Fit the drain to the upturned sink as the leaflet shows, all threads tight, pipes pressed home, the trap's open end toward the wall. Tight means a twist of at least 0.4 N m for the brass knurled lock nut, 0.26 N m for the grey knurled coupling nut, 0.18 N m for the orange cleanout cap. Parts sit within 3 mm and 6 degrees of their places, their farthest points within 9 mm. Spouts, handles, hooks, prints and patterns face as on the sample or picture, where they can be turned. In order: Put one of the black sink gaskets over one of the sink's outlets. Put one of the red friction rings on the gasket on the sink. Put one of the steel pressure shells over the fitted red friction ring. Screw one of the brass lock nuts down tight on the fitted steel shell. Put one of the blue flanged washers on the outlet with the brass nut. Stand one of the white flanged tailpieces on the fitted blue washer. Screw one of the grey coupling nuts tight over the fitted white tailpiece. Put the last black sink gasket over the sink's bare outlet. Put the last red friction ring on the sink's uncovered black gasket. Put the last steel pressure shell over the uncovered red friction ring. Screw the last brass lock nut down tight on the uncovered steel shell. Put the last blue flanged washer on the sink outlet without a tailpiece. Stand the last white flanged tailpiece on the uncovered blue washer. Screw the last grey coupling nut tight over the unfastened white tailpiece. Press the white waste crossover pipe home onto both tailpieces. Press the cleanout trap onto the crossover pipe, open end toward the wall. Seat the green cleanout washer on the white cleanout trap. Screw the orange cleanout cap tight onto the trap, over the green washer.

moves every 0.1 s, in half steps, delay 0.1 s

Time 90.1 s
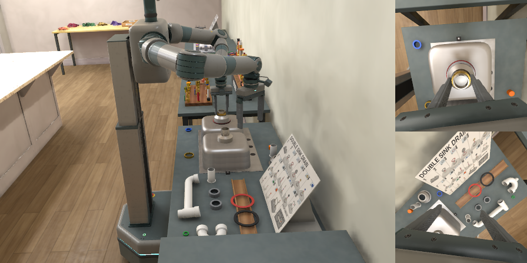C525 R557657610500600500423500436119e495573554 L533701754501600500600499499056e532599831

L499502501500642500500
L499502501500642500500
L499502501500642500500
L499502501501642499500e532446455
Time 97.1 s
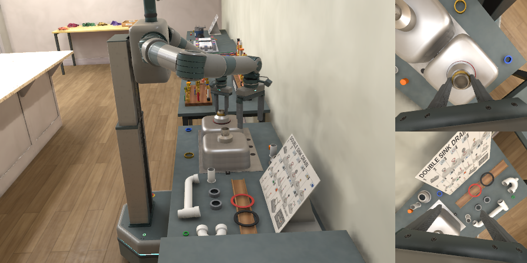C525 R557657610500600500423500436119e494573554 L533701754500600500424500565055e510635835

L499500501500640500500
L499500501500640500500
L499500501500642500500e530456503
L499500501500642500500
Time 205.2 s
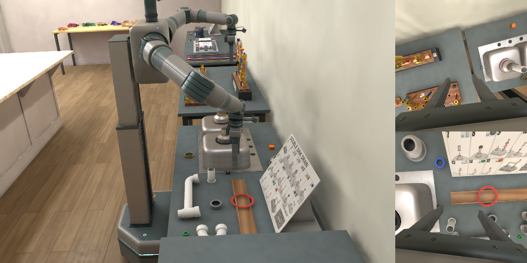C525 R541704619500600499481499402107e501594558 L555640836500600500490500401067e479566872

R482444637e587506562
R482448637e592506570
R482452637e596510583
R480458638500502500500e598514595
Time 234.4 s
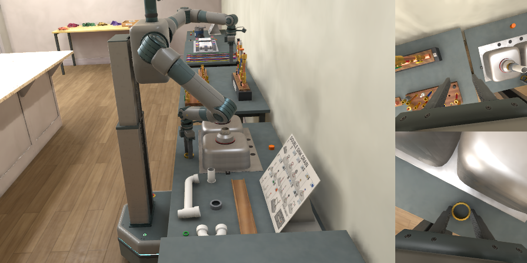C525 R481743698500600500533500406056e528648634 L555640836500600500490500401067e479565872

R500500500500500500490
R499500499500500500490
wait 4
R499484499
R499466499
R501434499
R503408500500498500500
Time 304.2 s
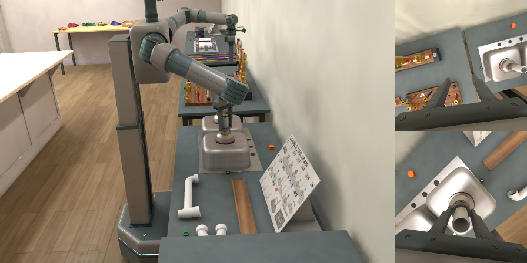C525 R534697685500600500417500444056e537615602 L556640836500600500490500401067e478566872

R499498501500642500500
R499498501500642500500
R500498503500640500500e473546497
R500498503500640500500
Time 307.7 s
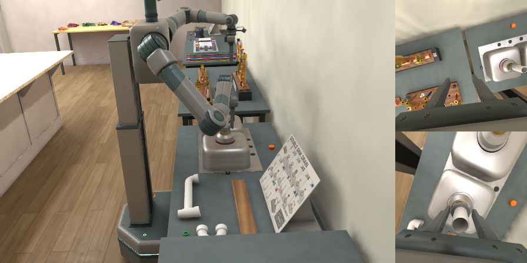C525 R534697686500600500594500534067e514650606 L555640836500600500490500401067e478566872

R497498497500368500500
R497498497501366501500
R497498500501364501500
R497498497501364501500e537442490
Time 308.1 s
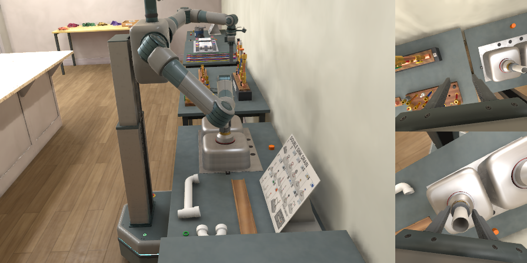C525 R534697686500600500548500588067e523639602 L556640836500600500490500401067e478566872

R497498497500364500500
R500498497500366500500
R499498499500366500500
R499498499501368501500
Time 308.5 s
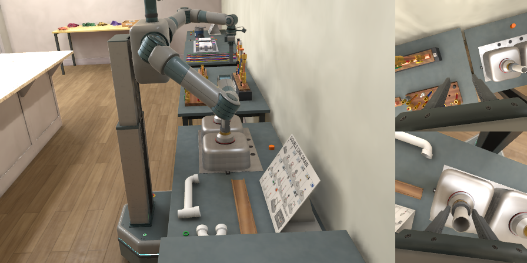C525 R534697686500600500472500596067e529630601 L556640836500600500490500401067e478566872

R496498498501368501500
R497498497501368501500
R497498497500368500500
R499498499500366500500
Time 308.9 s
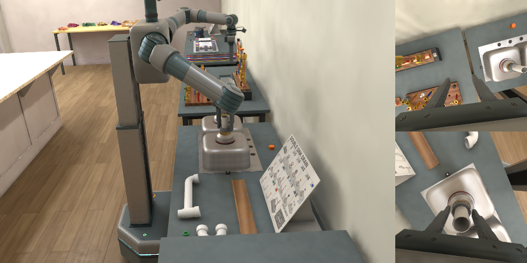C525 R534697686499600500414500551067e533622601 L555640836500600500490500401067e478566872

R499498499500366500500
R499498499500364500500
R499498499501364501500
R497498497501364501500
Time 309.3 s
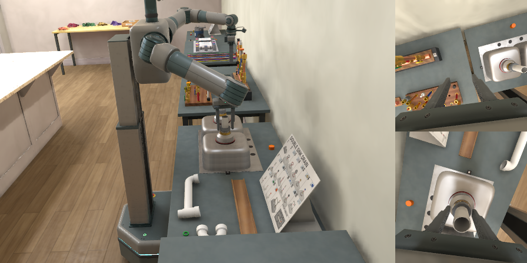C525 R534697686500600499403500477067e537615602 L556640836500600500490500401067e478566872

R497500497500366500500
R499500499500366500500e526448517
R499498499500364500500
R499498499500364500500
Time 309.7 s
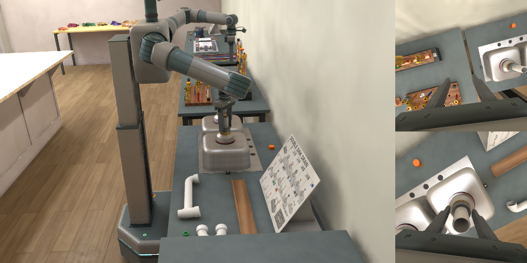C525 R534697686500600500447500415067e541608604 L555640836500600500490500401067e478566872

R499498499500368500500
R497498497500384500500
R499498499500408500500
R497498497500442500500
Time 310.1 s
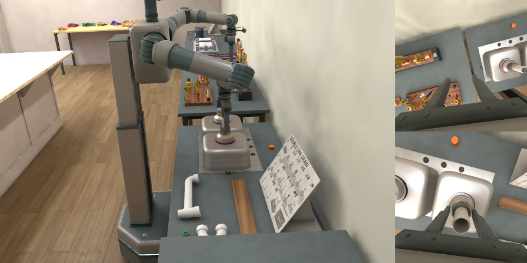C525 R534697686500600500519500402067e544600607 L556640836500600500490500401067e478566872

R497498497500470500500
R499498499
hold
hold
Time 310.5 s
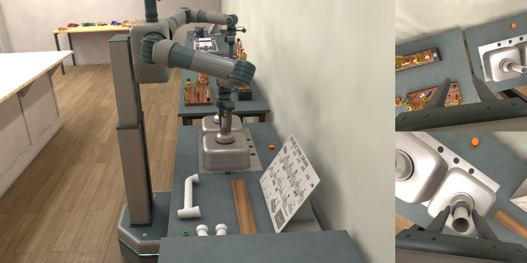C525 R534697686500600500543500410067e545597608 L555640836500600500490500401067e478566872

hold
R499498499500500500460
R499498499500500500460
R499498499500500500460
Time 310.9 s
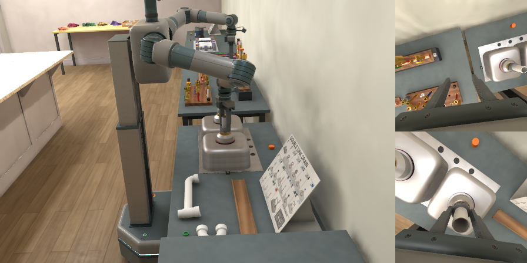C525 R534697686500600500544500410055e545597608 L556640836500600500490500401067e478566872

R499498499500500500490
R499498499500510500490
R499498499500532500490e499506499
R499498499500564500500
R497498500500598500500
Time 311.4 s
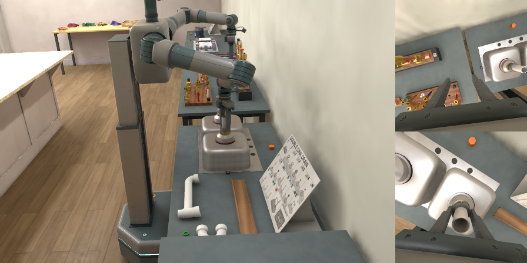C525 R534697686500600500535500406055e545598608 L555640836500600500490500401067e478566872

R497498500500624500500
R497498500500638500500
R497498500500644500500e477552483
R497498500500646500500
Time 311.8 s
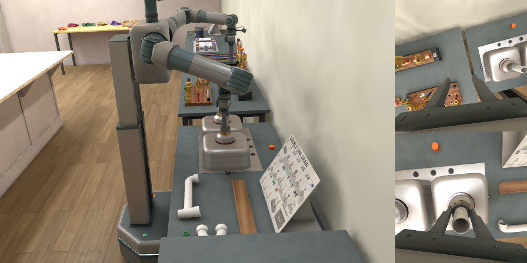C525 R534697685500600500468500405055e542604605 L556640836500600500490500401067e478566872

R497498500500646500500
R499498501500646500500e475550490
R499498501500646500500
R499498501500646500500
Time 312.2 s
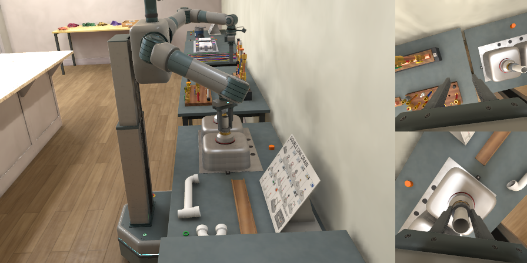C525 R534697685500600499408500460055e538613602 L555640836500600500490500401067e478566872

R500498503500646500500
R500498503500646500500e472554496
R500498503501646499500
R500498503501646499500
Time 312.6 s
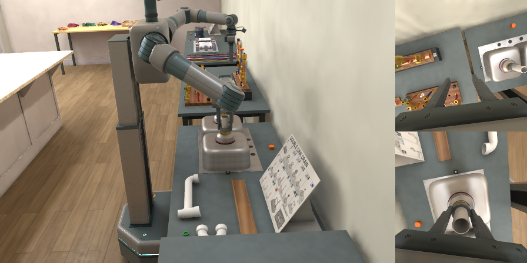C525 R533697685499600500409500541055e533622601 L555640836500600500490500401067e478565872

R501498501501646499500e470550500
R503498503501646499500
R503498503501646499500
R503498503501646499500
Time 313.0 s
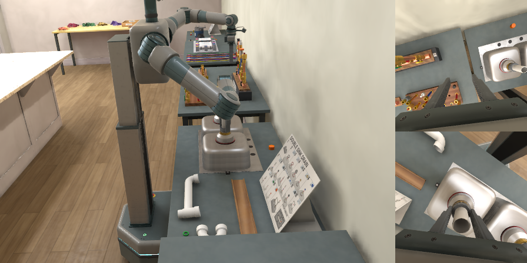C525 R533697685499600500468500595055e528630601 L555640836500600500490500401067e478566872

R503498500501646499500
R503498500500646500500e463554513
R503498500499648499500
R503498500499648499500
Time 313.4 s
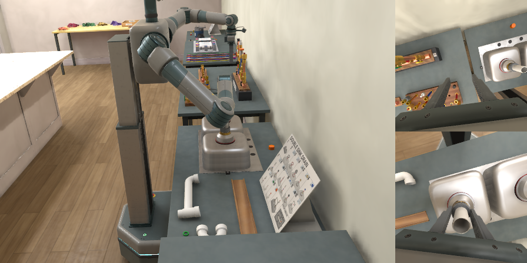C525 R533697686500600500548500588055e522640602 L555640836500600500490500401067e478566872

R501498499499636499500
R501498499499614499500
R501498499500584500500
R503498497500556500500
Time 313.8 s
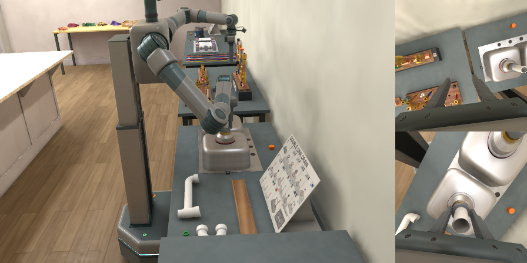C525 R533697686500600500593500538056e515649605 L555640836500600500490500401067e478566872

hold
hold
R500498500
hold
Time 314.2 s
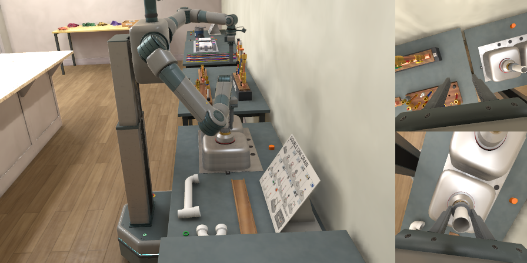C525 R534697686500600500597500523056e513651606 L555640836500600500490500401067e478566872

R500498500501512499511
hold
hold
R497500500500506500500
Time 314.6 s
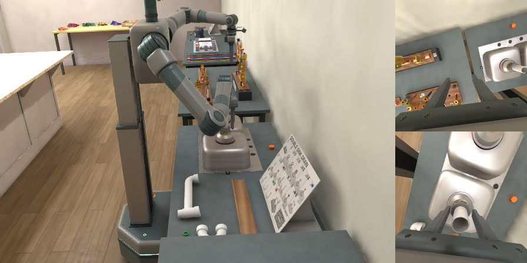C525 R534697686500600500598500520067e513651606 L556640836500600500490500401067e479566872

hold
hold
hold
R499480499e514488501 L487486498
R499460499e525478501 L470478497
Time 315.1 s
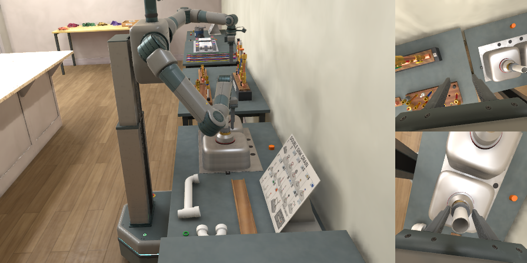C525 R534697686500600500598500518067e513652606 L555640836500600500490500401067e478566872

R499422499e554444497 L438478497
R496394496e578410491 L411488498
R496380487e589384478 L414504498
R496386472e577372462 L434516499
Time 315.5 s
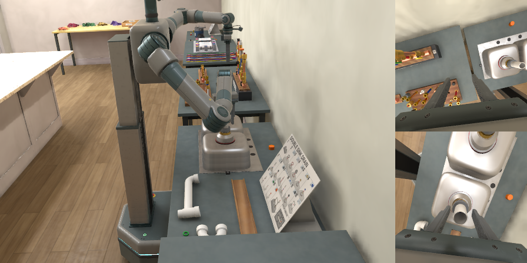C525 R534687686501600500598499518067e520645606 L548637836500600500490500401067e471568874

R496406436e540378428 L465514497
R496424401e497398399 L483508496
R493446374e456420375
R492458361 L496498496
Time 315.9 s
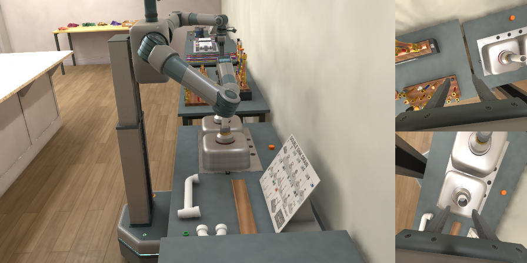C525 R534671678501600500598499518067e528625596 L540640836500600500490500401067e465572876

R490468357
R493474357
R495480355
R493486354
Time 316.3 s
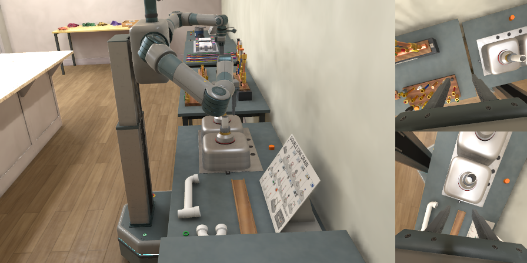C525 R533665655500600501598500518067e514614574 L540640836500600500490500401067e464572876

R492490352
R492492352
R492494352
R495496353
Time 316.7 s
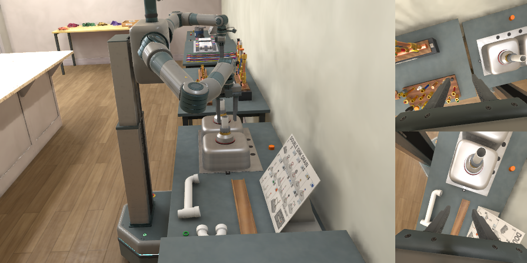C525 R532663631500600501598500518067e493603556 L540640836500600500490500401067e464572876

R493500354
R495502353
R493506354
R493510354
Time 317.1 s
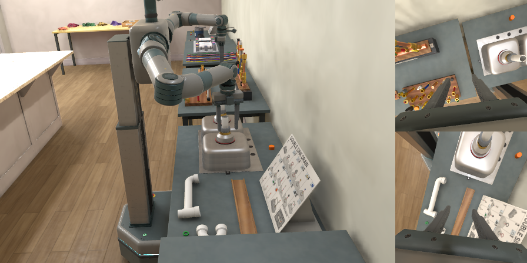C525 R531663607500600501598500518067e472591546 L540640836500600500490500401067e464572876

R493516354
R493522357
R493532360
R494540372
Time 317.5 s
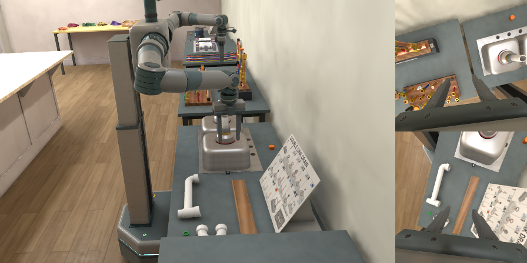C525 R531665583500600501598500518067e458580543 L540640836500600500490500401067e465572876

R494544402
R495542439
R497530470
hold
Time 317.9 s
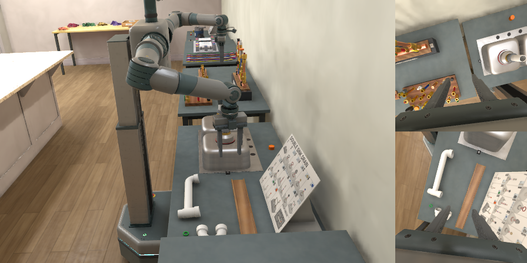C525 R530672565500600501598500518067e453576543 L540640836500600500490500401067e465572876

R497504497
hold
hold
hold
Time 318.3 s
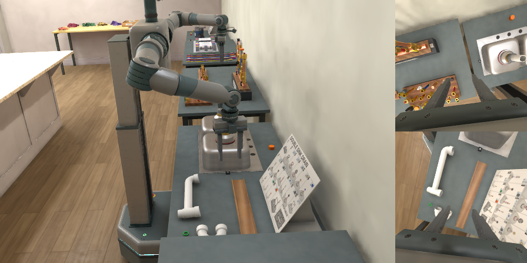C525 R530675564500600500598500518067e453576543 L540640836500600500490500401067e465572876

hold
R500498503
hold
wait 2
R497498500
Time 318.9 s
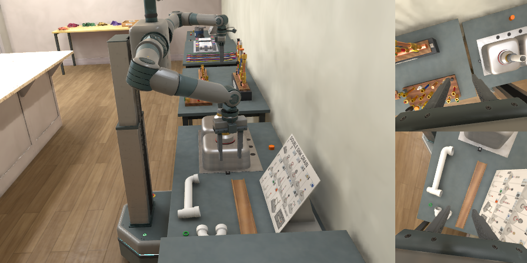C525 R530674564500600500598500518067e453576543 L540640836500600500490500401067e465572876

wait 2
B500500497
B500500489
B500500476
B500500464
B499501453
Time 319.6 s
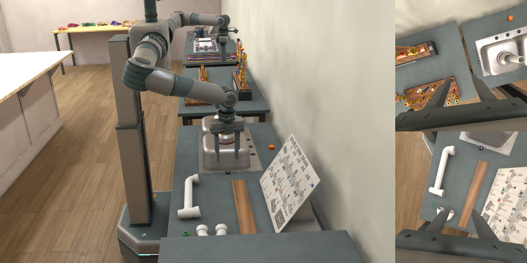C525 R525674561500600500599500515067e448576542 L544640832500600500487500401067e470572875

B499501443
B500501434
B500500428
B500500424
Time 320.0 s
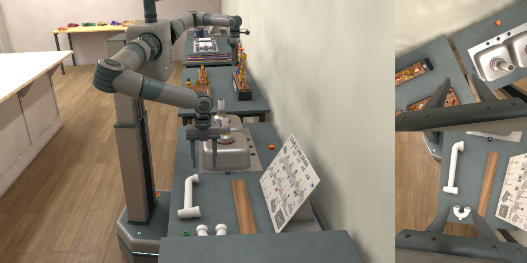C525 R499674548500600500600500498067e420576542 L562640812500600500471500404067e496572866

B500501421
B500501421
B499501424
B499500429
